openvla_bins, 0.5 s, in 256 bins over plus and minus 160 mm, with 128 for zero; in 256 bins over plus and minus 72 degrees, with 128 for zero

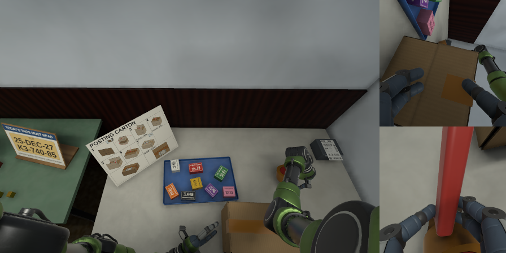R 537 311 919, -2 80 60, -99 -11 11, 17, tips 0 -17 145, 12 19 148, -12 15 146. L 102 437 775, 83 -33 45, 8 -72 -69, 55, tips 0 37 145, 12 -35 147, -12 -35 147. Base. Head 0 55. Camera 1019, 0 -57 -82

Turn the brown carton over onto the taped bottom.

128 137 141 138 155 160 3 128 128 128 128 128 128 128 129 128 128 128 128 128 128 128 112 128 128 128 128 128 128 128 128 128 128 128 128 128 128
